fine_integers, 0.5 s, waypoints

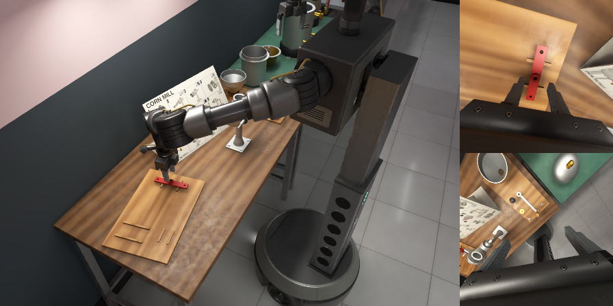R 400 -299 443, 0 0 -100, -42 -91 0, 110. L 506 427 76, 0 0 -100, 32 -95 0, 45. Base. Camera -285 1085 1155, 43 -58 -69, -81 -59 -1
39958,-29943,44253,-30671,6743,-11,11000,50597,42668,7565,30962,5141,9,4549,0,0,0

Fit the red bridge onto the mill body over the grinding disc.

39972,-30008,44255,-30670,6742,-6,11000,50303,42588,3045,31012,5143,-48,4549,-4,0,6
